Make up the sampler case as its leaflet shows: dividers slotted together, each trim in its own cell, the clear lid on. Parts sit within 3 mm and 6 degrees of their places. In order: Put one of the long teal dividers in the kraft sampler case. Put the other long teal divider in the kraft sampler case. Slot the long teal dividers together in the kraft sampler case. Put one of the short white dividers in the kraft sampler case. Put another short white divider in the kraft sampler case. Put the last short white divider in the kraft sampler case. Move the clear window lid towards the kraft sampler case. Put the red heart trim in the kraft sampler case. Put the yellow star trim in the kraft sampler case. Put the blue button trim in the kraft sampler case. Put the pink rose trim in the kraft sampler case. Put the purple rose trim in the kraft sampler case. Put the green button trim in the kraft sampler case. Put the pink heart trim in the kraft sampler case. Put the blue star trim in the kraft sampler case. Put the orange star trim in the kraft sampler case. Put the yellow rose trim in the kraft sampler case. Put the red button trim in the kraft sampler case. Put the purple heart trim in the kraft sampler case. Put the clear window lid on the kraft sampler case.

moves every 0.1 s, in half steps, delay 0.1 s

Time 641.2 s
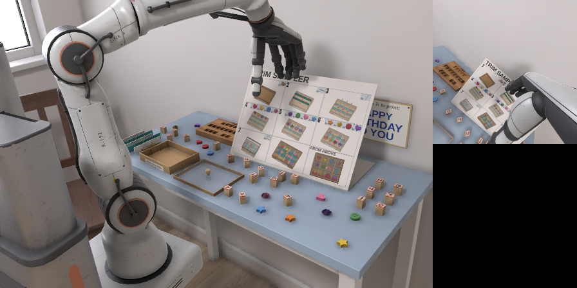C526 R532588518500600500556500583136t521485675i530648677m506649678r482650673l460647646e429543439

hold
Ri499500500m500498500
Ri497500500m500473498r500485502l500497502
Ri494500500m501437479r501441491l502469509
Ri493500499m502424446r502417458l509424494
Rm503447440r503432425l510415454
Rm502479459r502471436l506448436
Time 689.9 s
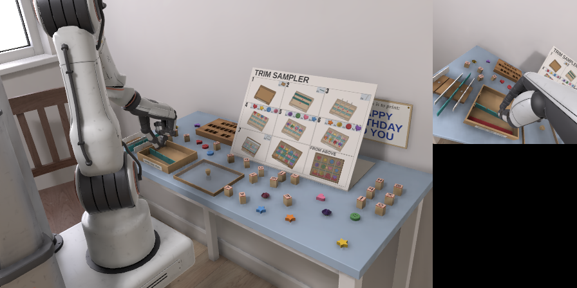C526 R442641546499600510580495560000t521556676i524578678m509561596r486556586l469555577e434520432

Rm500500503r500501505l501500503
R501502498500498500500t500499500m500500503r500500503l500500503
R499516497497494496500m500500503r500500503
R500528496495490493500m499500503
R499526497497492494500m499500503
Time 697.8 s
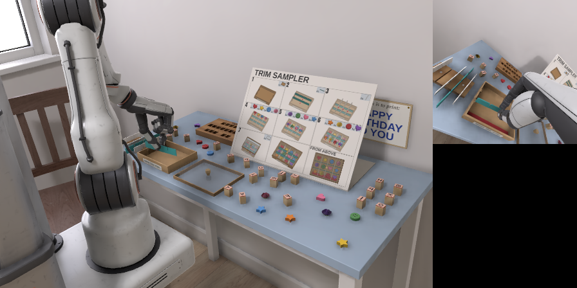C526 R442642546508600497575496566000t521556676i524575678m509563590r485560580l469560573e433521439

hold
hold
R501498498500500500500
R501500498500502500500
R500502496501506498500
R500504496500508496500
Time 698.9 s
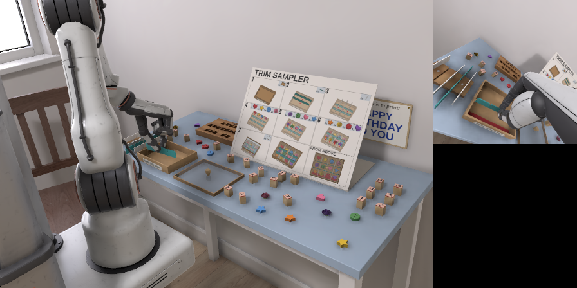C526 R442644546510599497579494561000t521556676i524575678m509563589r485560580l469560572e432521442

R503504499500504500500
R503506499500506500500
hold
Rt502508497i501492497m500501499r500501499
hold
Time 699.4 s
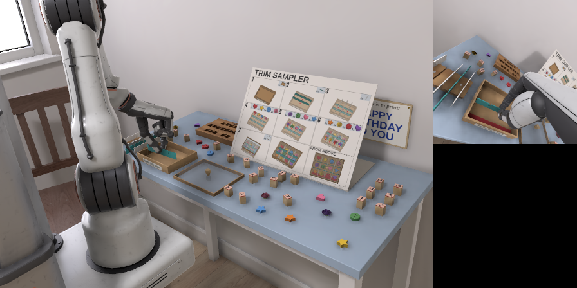C526 R442645546510599496581494558000t522556676i524575678m509563589r485560580l469560572e431522444

hold
hold
hold
R500500500502498501500
hold
R500500500503498504500
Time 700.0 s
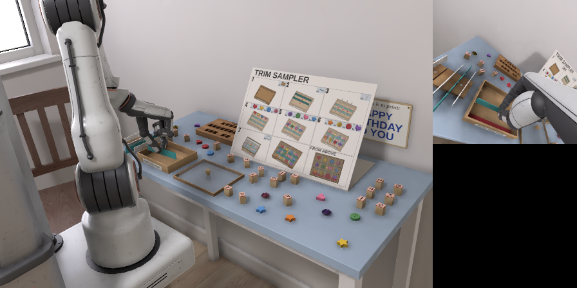C526 R442645546509600497580494559000t522556675i524574678m509564589r486561579l469560572e431522444

hold
R501502498503500504500
R502504496504500505500
R502504496504498505500
R502502496505498503500
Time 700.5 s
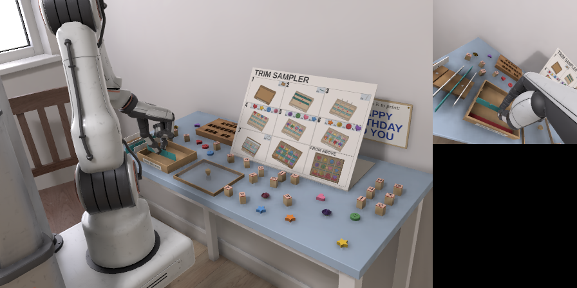C526 R442646546506600500580496560000t522556675i524574678m509564589r486561579l469560572e432521442

R504500497505498503500
R504500497503498504500
R504502497503498504500
R503502499
R501500498504500502500
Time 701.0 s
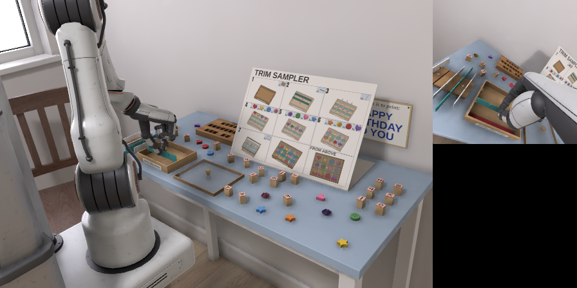C526 R442647547503600503579496561000t522556675i524575678m509564589r486561579l469560572e433521440

hold
R502500496
hold
hold
R501498498
hold
hold
R501498498
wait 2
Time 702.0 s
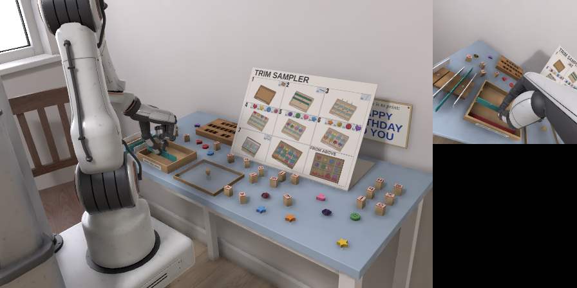C526 R442647546503600504579495561000t522556675i524575678m509564589r486561579l469560572e433521440

R501500498
R501504498
R502508496
R502510496
R501510498
R501510498
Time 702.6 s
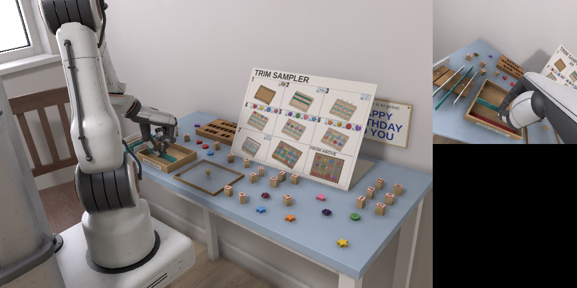C526 R442649546503600504579495561000t522556675i524575678m509564589r486561579l469560572e433521442

R501510498
R501508498
R501506498
R501504498
hold
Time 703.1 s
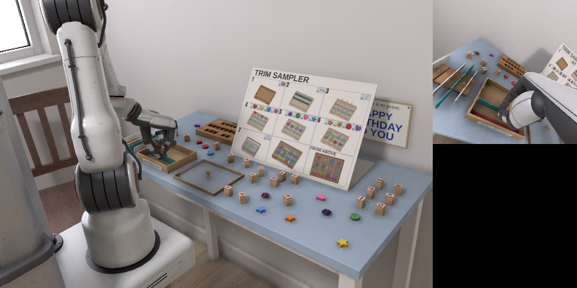C526 R442651546503600504579495561000t522556675i524574678m509564589r486561579l469560572e432521443

R501498498
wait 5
Rt501504499i500496499
Rt500501500i500499500
Rt500499500i500501500
R501498498t500499500
R501494498
R501488498
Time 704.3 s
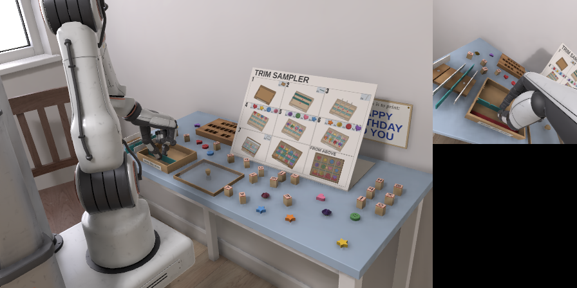C526 R442651546503600504579495561000t522554676i524576678m509564589r486561579l469560572e432521442

R501480498
R500472500
R498466504500504500500i500500499
R496468507498512499500t501500499
R490474515497524501500i500501500
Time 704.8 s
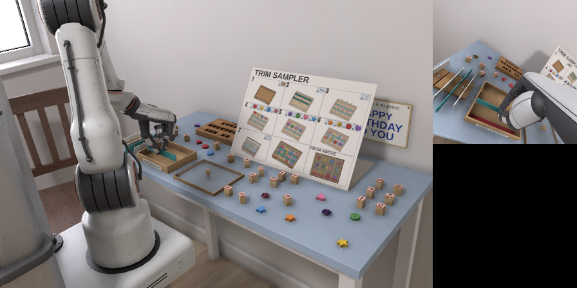C526 R442644547503600504581495559000t522554676i524576677m509564589r486561579l469560572e433521439

R484482526499536502500
R479488536499548502500t500498501i499504501m500498512r500497510l501497509
R473494542497558501500i499501500m499498517r500496514l501496512
R469498547497564501500t500502500i500496499m499499511r500498509l501497508
R467500546497566501500t500500501i500501500m500500506r500500505l501499504
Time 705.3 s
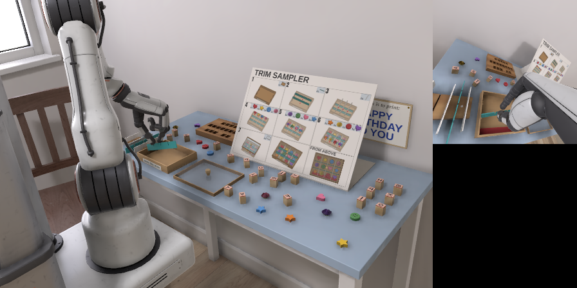C526 R436640556503600502598497520000t522552676i523579678m509561602r486557591l469556582e426526460

R467500546497566501500m500500502
R469502547499566502500t499499501r500500502
R469504547499566502500l500500501
R471504548501566503500
R472506544501562503500
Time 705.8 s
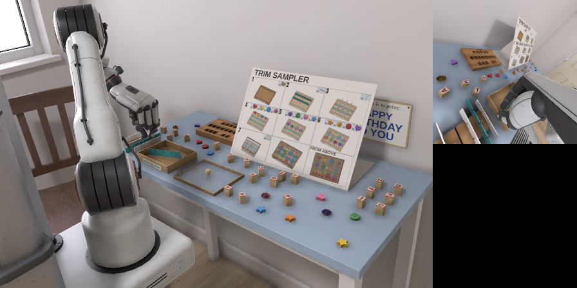C526 R427640568502600499591498458000t521553677i523580678m509562605r486557593l470555585e419543487

R477508535501554503500
R483512527501542503500
R490518520501528503500
R494516511501516503500
R498508504502508501500
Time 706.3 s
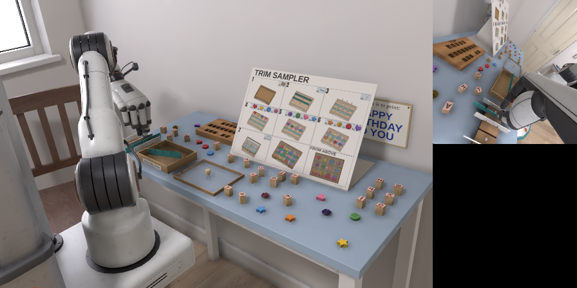C526 R421644577500600499567499426000t521553677i523580678m509562605r486557594l470555585e418558500

hold
hold
R501506498
R501516498502498501500
R501520498
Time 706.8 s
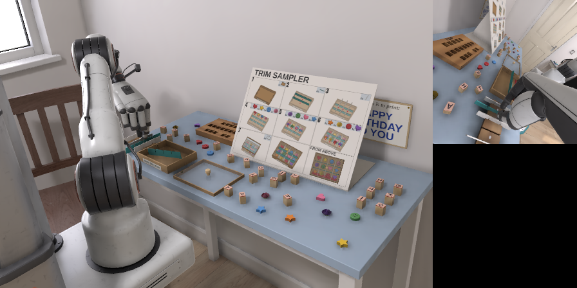C526 R421646577500600500565500424000t521553677i523580678m509562605r486557594l470555585e418559501

R502518496
R501512498
R499508497
hold
Rt500499500
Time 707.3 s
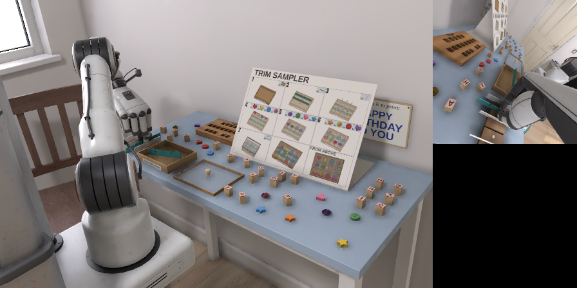C526 R421650577500600500566501425000t521554676i523579678m509562605r486557594l470555585e418559501

hold
Ri499501500
Rt500502500i500499500
Rt500504500i500497500
Rt500504500
Rt500504500i501496500
Rt500501500i500499500
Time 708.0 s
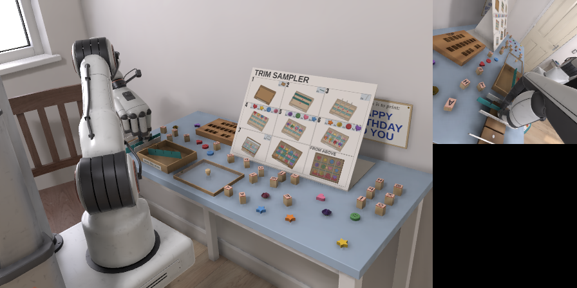C526 R421650577500600500566501425000t521557677i523578678m509562605r486557594l470555585e418559501

Rt501504498i501495498m500500498r500500498l501501498
Rt501508497i501492497m500499495r500500496l501501496
R501496498t501509497i502491497r500500496
R501490498i501492497m500500495r500500496l501501496
R501482498t500509497m500500495r500500496l501501496
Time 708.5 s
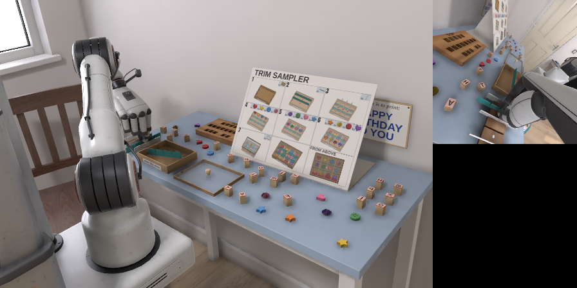C526 R421649577500600500566500425000t522558676i524576678m509561600r486557589l470556580e418559501

R501474498r500501496
R501466498t501509497m500500496r500501496l500501497
R502464496500498500500m500500496r500501496l500501497
R506472492500490500500
R514482487498478499500m500501496r499501497l500501497
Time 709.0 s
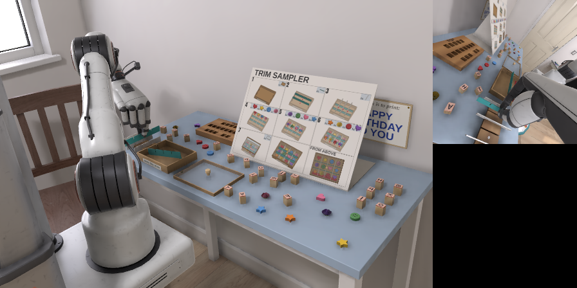C526 R422642577499600500568501427000t522558676i523576678m509561594r486558583l470558575e419556499

R522492480498466499500
R527498474498456499500m500501497r500502498l500501498
R535498468498444499500m500502498r500502498
R539496464498436499500
R544496460499432497500
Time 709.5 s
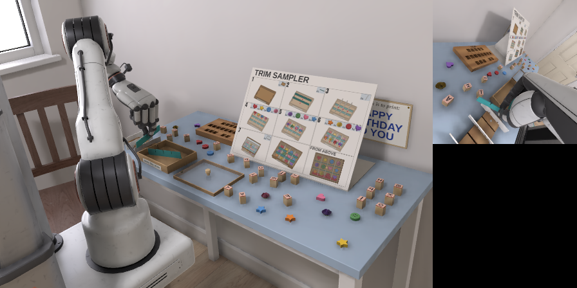C526 R431641569500600498596499471000t522558676i523576678m509564589r486560580l469559572e421541484

R542496459500432496500
R541496460500432496500
R541494460501432494500
R542494459502432492500
R540492458501432489500
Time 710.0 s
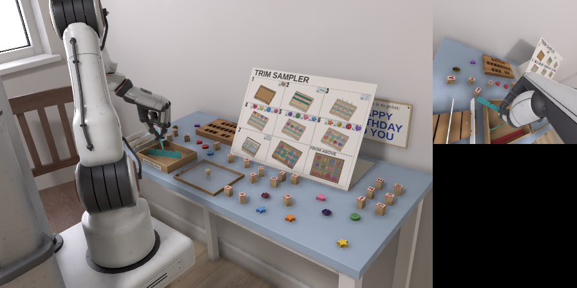C526 R442641560505600500595495530000t522558676i523576678m509565589r486560580l469559572e428526459

R533492463503442490500
R526494471503454490500
R520504479500468491500
R512510486499480493500
R506508492499490497500
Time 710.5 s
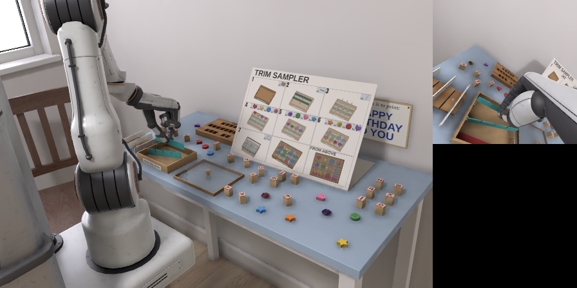C526 R448641553513599503576488564000t522558676i523576678m509565589r486560580l469559572e432521443

hold
hold
hold
R504500500493500505500
R506500505480502517500
R505500507478502520500
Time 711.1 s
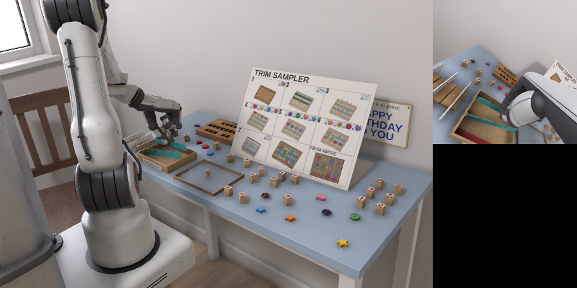C526 R449642553510599499575493566000t522558676i523576678m509565589r486560580l469559572e433522445

R501500503
R499502497
R499502497
R501504498500502500500
R503506499500504500500
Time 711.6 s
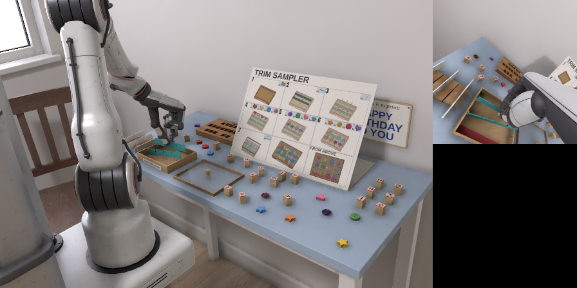C526 R449643553503600491576504565000t522558676i523576678m509565589r486560580l469559572e433522447

R503504499500504500500
R503504499500504500500
R503504499500504500500
R502506501500504500500
R502504501500504500500
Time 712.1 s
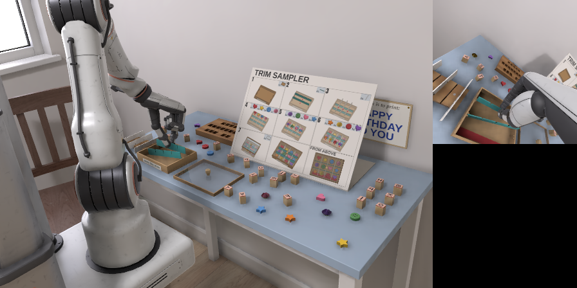C526 R449644554503600490578504562000t522558676i523576678m509565589r486560580l469559572e433523450

hold
hold
hold
R499498497500498500500
R498498499500496500500
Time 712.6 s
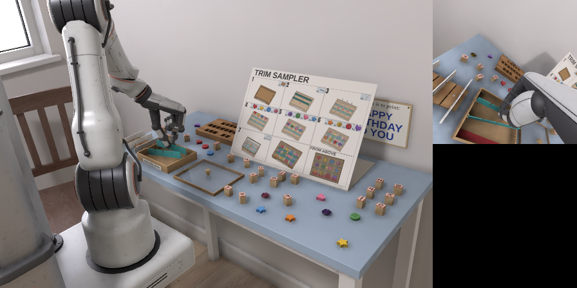C526 R449645554503599490579504562000t522558676i523576678m509565589r486560580l469559572e433523450

R498498499502498501500
R501500498504498502500
R502502496504500502500
R502502496503500504500
R501502498504500505500
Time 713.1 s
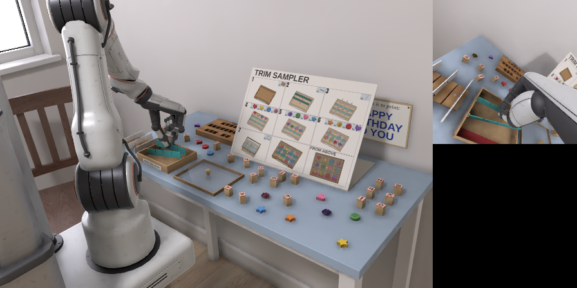C526 R449645554501600492578504563000t522558676i523576678m509565589r486560580l469559572e433522449

R502502496504500505500
R502502496504498505500
R504502497
R504500497504498502500
R503500499505498503500
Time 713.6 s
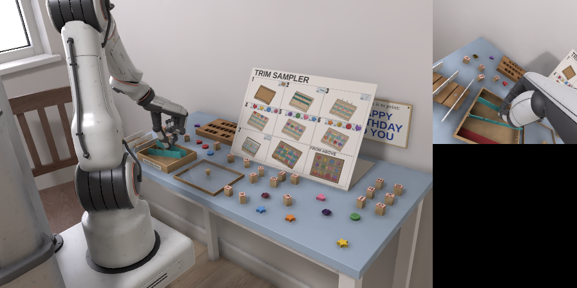C526 R449646554498600496577504564000t522558676i523576678m509565589r486560580l469559572e434522447

hold
R502500496501502503500
hold
hold
hold
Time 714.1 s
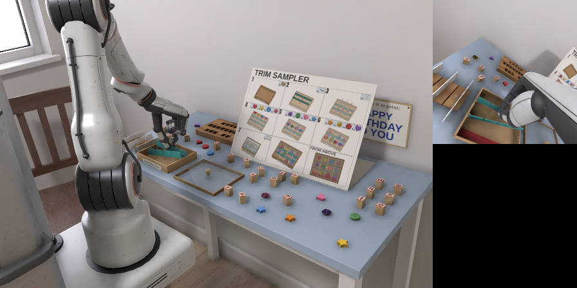C526 R449647554496600497577505564000t522558676i523576678m509565589r486560580l469559572e434522446

R500500496504500497500
R497500494508500493500
R495498493510500489500
R495498493510500489500
R497500494510498494500
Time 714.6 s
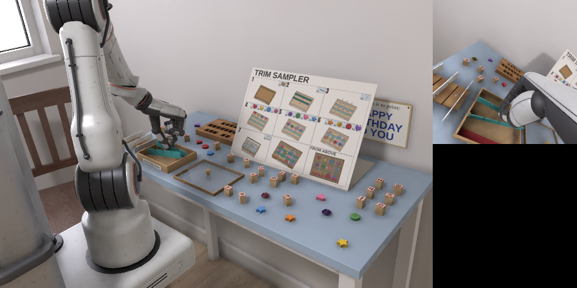C526 R448647553503600505577494564000t522558676i523576678m509565589r486560580l469559572e433522444

R499500497
R503500499504498502500
R504502497
R502502496501500503500
hold
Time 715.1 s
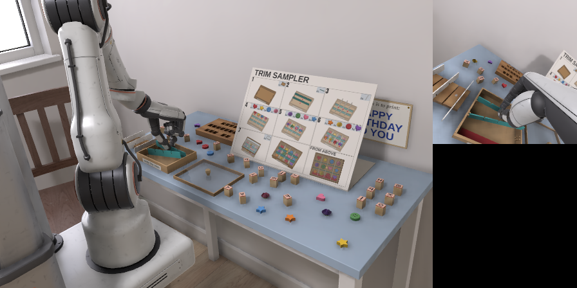C526 R449647553502600507576493565000t522558676i523576678m509565589r486560580l469559572e433521443

R502500496502500501500
R502500496502500501500
hold
hold
R501500498
R501504498
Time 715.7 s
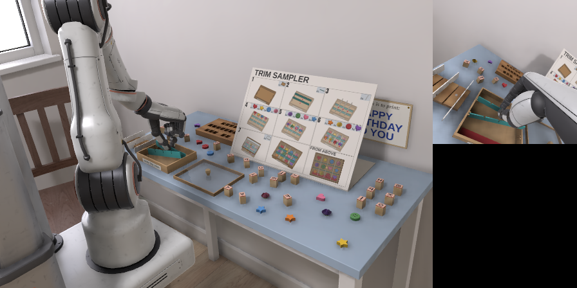C526 R449648553502600508576494564000t522558676i523576678m509565589r486560580l469559572e434521443

R501508498
R501508498
R501510498
R501510498
R501508498
